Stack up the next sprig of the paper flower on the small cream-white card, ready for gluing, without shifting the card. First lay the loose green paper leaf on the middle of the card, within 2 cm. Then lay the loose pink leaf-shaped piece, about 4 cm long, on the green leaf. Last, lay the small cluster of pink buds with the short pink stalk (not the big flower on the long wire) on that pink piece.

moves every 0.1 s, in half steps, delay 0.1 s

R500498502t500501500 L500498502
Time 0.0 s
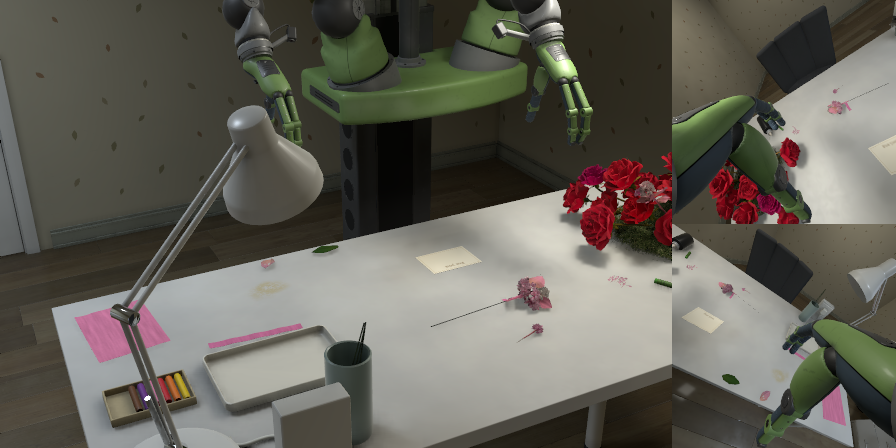C525 R467631625500600500540500408118t515472641i523610644m506610644e458512718 L594630626500600500460500592118t515527641i523390644m506390644e594523732

R502502502t500506502i500494500m500494500
R504508501t500511502i500488500m500488500
R508516501t500511504i500488500m500488500
R510522501502500502500t500512501i500488500m500488500
R512528500t500510500i500488500m500488500
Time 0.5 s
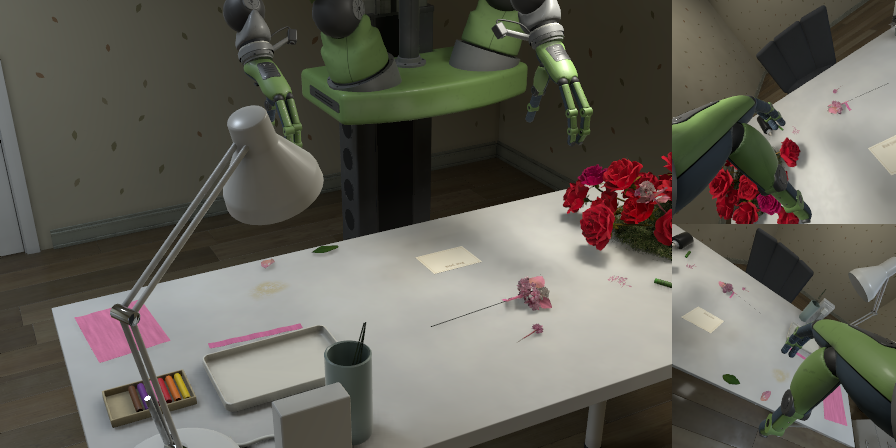C525 R467633624500600500540500408102t515482644i523599644m506600644e458513717 L594630626500600500460500592118t515527641i523390644m506390644e594523732

R514534498502500502500t500505498i500488500m500488500
R514538498502500502500t500504499i500488500m500488500
R514538498t500506501i500488500m500488500
R516538498502500502500t500508499i500488500m500488500
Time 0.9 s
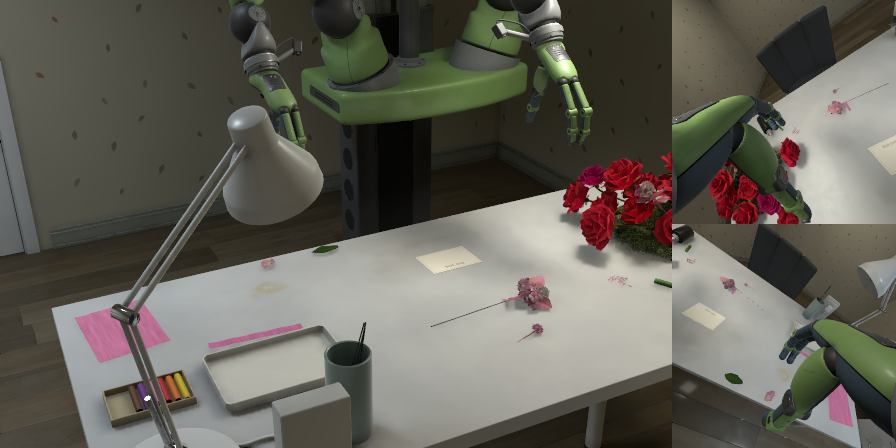C525 R469639624499600502540502408080t515490646i523584644m506585644e456515712 L594630626500600500460500592118t515527641i523390644m506390644e594523732

R516538498t500508499i500488500m500488500 L502498504
R516538498502500502500t500506500i500488500m500488500
R516538498t500509501i500495500m500495500
R516538498502500502500t500512502i500495500m500495500
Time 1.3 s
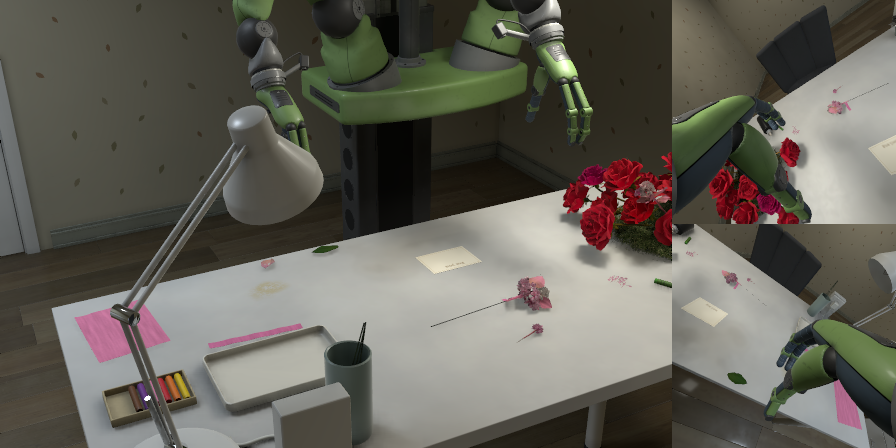C525 R472646623498600503540504408055t515499645i523569644m506569644e454519707 L594630626500600500460500592118t515527641i523390644m506390644e594523732

R516538500502500500500t500512501m500497500
R514538500502500500500t500512501
R514538498502500500500t500503500i500497499m500498499
R514538498502500502500t500510501i499492497m500495498
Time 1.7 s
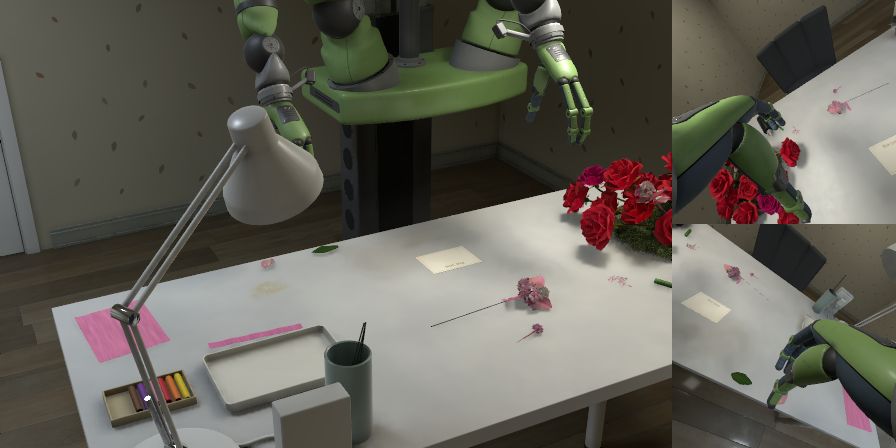C525 R474653623498600505540505408036t515513646i523564644m506564644e452523702 L594630626500600500460500592118t515527641i523390644m506390644e594523732

R514540498t500503500i500501500m500499500
R514538498502500502500t500507501i500499500m500499500
R512538499502500502500t500499499i501504501m500503501
R512538499i500502501
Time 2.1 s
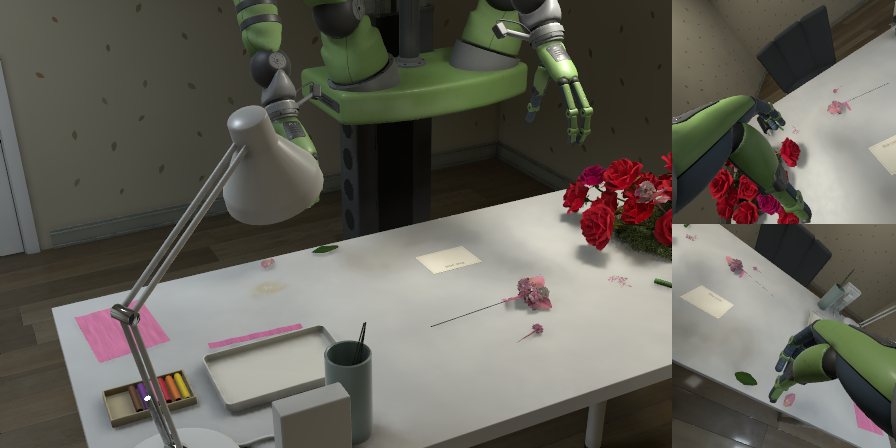C525 R477660622497600507540507408027t515520647i523561643m506562643e449528697 L594630626500600500460500592118t515527641i523390644m506390644e594523732

R510540499502500502500
R510538499
R510532499502500502500
R508526501
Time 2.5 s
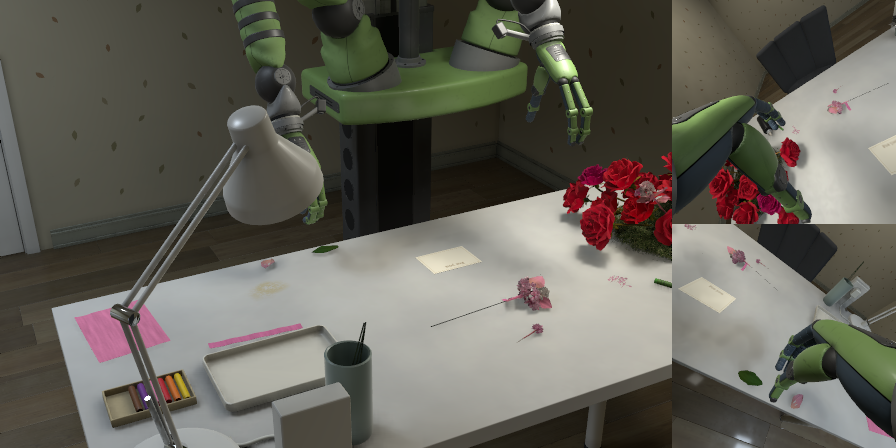C525 R478668621497600508540509409029t515520647i523563644m506564643e448533692 L594630626500600500460500592118t515527641i523390644m506390644e594523732

R506520501
R504514501502500500500
R502508502
hold
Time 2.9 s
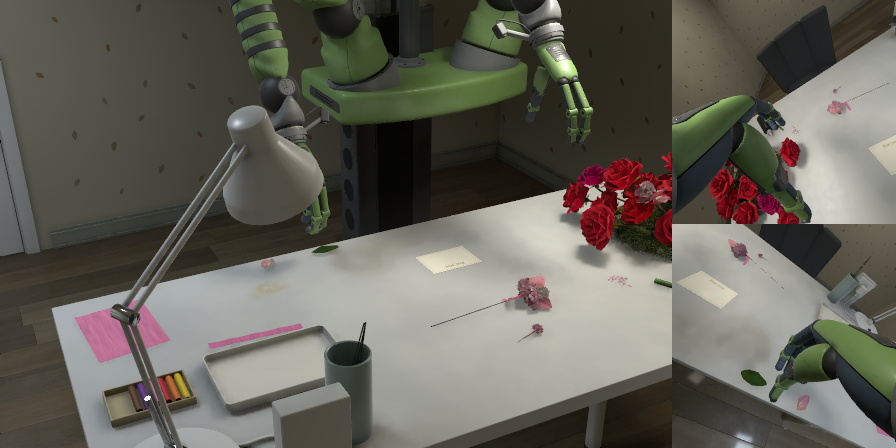C525 R479672621496599509539510409029t515520647i523563644m506564643e447536689 L594630626500600500460500592118t515527641i523390644m506390644e594523732

hold
R500498502
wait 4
R500496504
hold
hold
R500496504
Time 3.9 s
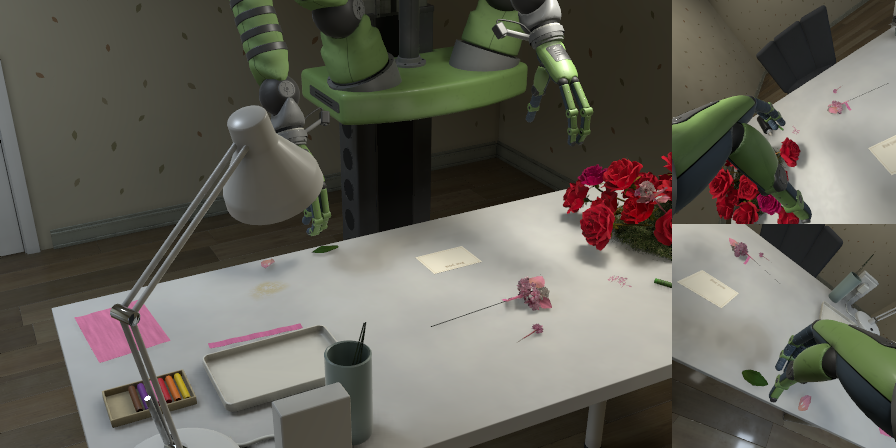C525 R479673621496599510540511409029t515520647i523563644m506564643e448537689 L594630626500600500460500592118t515527641i523390644m506390644e594523732

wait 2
R502498502
R510506503
R521516503
R531524504
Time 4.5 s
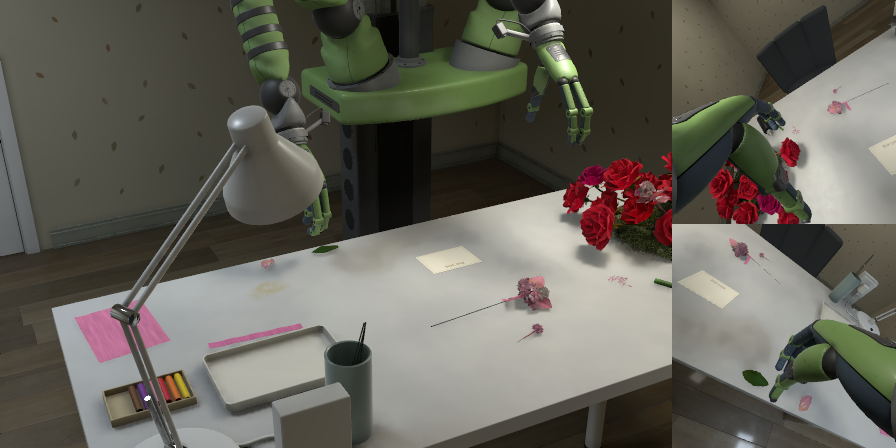C525 R480673621496599510540511409029t515520647i523563644m506564643e448537689 L594630626500600500460500592118t515527641i523390644m506390644e594523732

R535530506
R533530506
R529532506
R519528504
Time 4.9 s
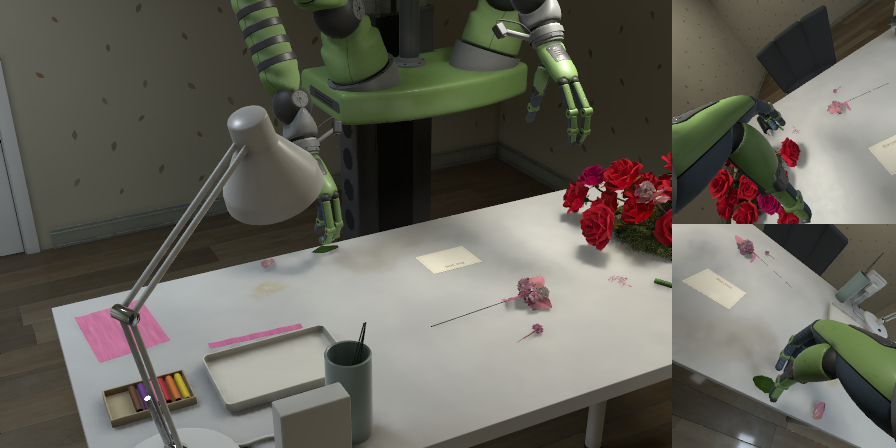C525 R486679622496599510540511409029t515520647i523563644m506564643e447541685 L594630626500600500460500592118t515527641i523390644m506390644e594523732

R510524503
R502516502
hold
hold
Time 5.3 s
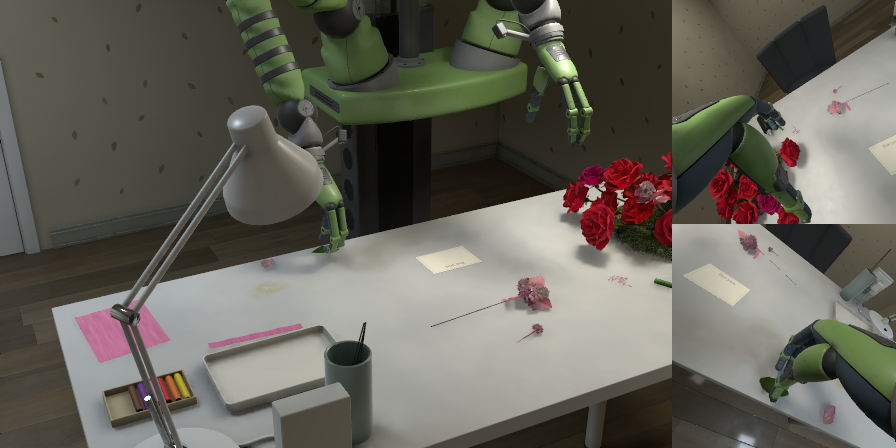C525 R487683622496599510540511409029t515520647i523563644m506564643e445546683 L594630626500600500460500592118t515527641i523390644m506390644e594523732

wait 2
R500500502
R500504502
R500508502
R502508502
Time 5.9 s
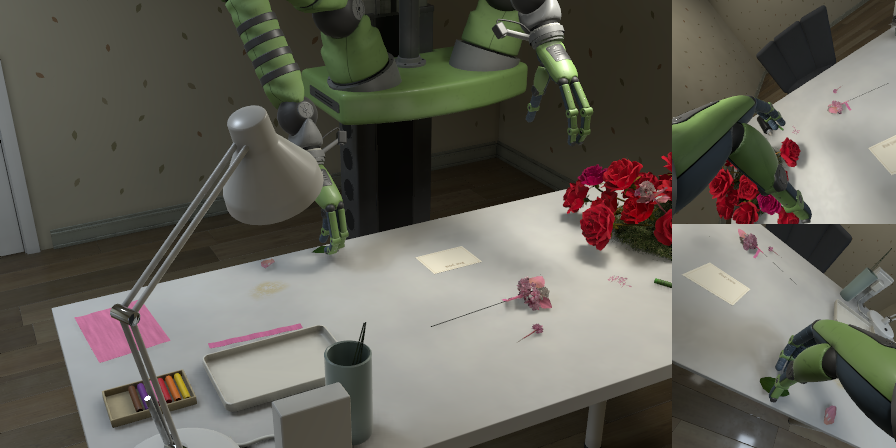C525 R487684622496599510540511409029t515520647i523563644m506564643e445547682 L594630626500600500460500592118t515527641i523390644m506390644e594523732

R500508502
R500506502
R500506502
R500506502
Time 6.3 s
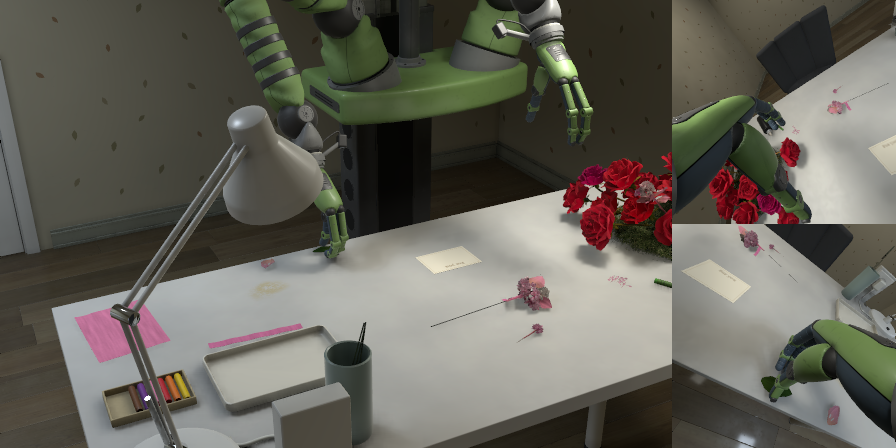C525 R487685622496599510540511409029t515520647i523563644m506564643e444549682 L594630626500600500460500592118t515527641i523390644m506390644e594523732

R500508502
R500508502
R500498502
R500496504
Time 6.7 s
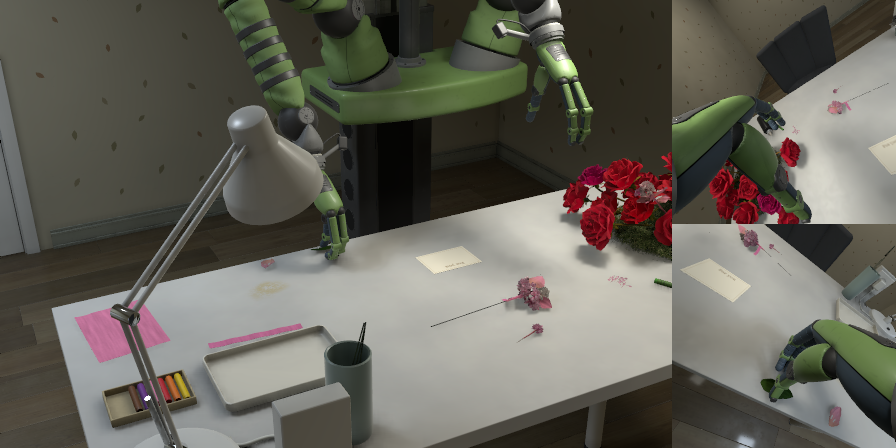C525 R488686622497599509540510409028t515520647i523562643m506564643e443550681 L594630627500600500460500592118t515527641i523390644m506390644e594523732

hold
Ri501501500
hold
hold
R500502502i500501500
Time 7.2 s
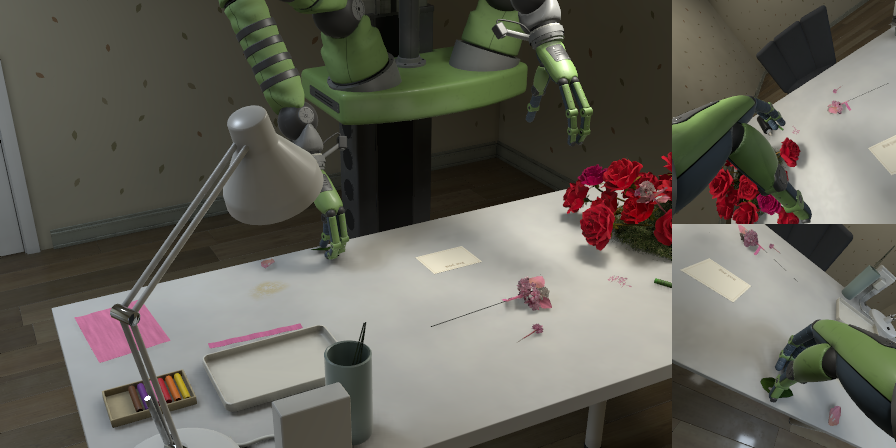C525 R487686622496599510540510409029t515520647i524563644m506564643e444549681 L594630626500600500460500592118t515527641i523390644m506390644e594523732

R500506502t499503500i500498500m500498500
Rt499505500i499496500m500495500
Rt500505500
Rt500505500i500496501m500495500
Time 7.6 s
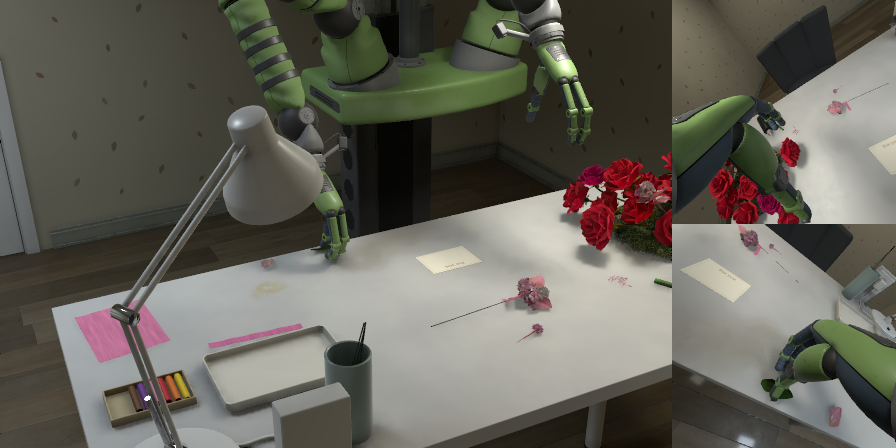C525 R488686621497599509540510409024t515522647i523561643m506562643e443550681 L594630627500600500460500592118t515527641i523390644m506390644e594523732

Rt500505500i500497501m500495500
Ri500496500m500495500
Rt500504499i500495500m500495500
Rt500504499m500495500
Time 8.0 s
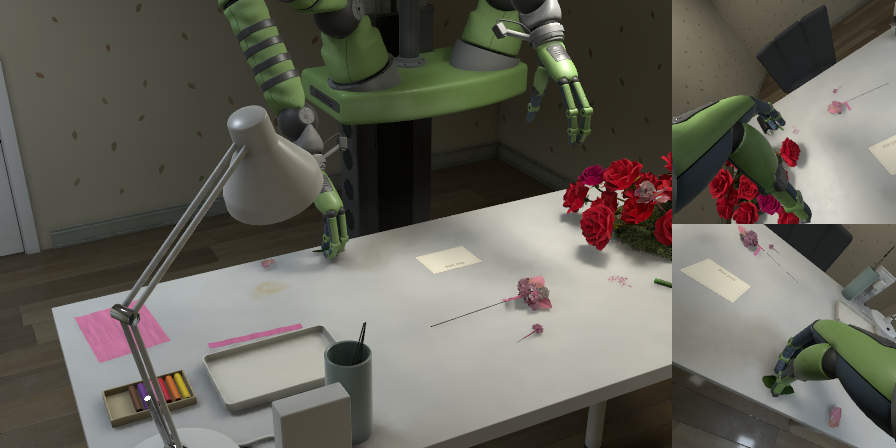C525 R488686621497600509540510409013t515528647i523557644m506555644e443550681 L594630626500600500460500592118t515527641i523390644m506390644e594523732

Ri500496501m500497500
Ri500500501m500499500
Rt500505500i500498499m500498499
hold
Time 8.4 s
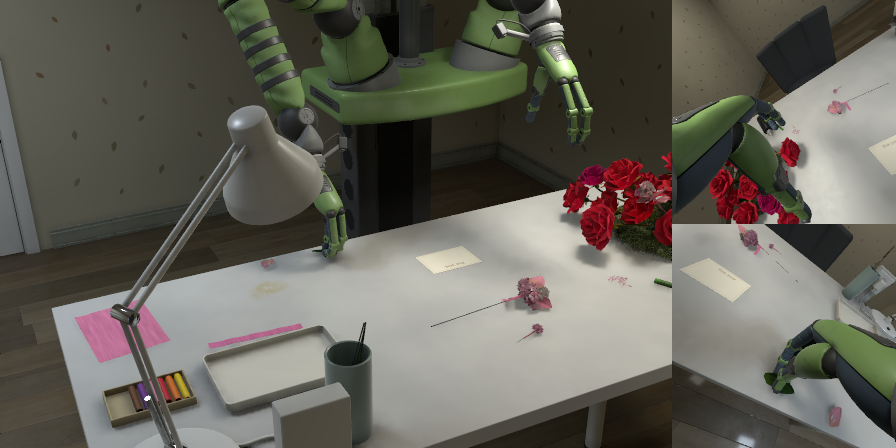C525 R488686621497599510540510409004t515532646i523552644m506551644e443550681 L594630626500600500460500592118t515527641i523390644m506390644e594523732

Rt500505500
Ri499498500
Rt501505500
hold
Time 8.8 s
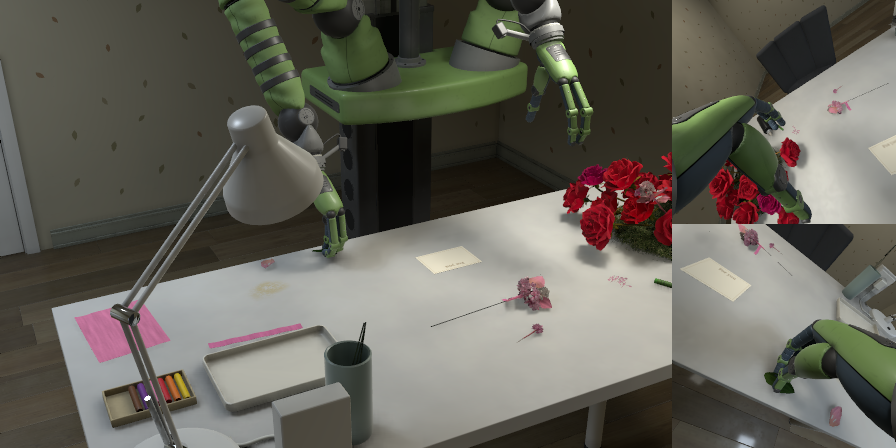C525 R488687622496599510540510409003t515534646i523551643m506551643e443550681 L594630626500600500460500592118t515527641i523390644m506390644e594523732

Ri500498499m500498499
Rt501505500
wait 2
R500498504
R500490504
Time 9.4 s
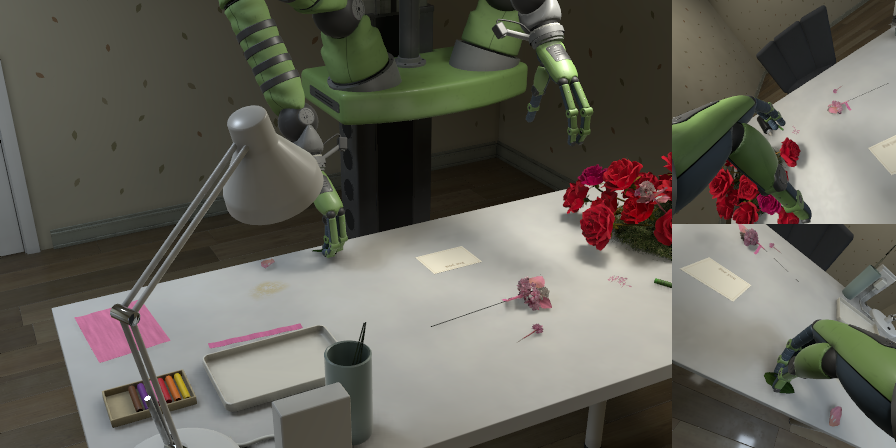C525 R487687622496599510540511409002t515534646i523551643m506551643e444550681 L594630626500600500460500592118t515527641i523390644m506390644e594523732

R504478503
R508466501
R520448496m500498500
R533436492
